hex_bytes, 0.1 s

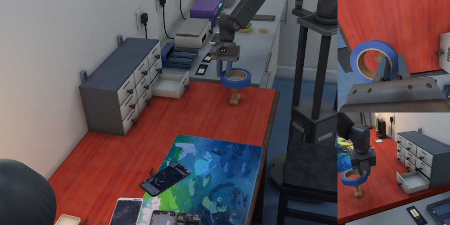R 148 739 1345, -11 95 -29, -94 0 35, 22. Camera 855, -4 56 83, 100 8 0

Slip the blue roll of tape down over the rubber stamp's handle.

7E780C859800800800FFF
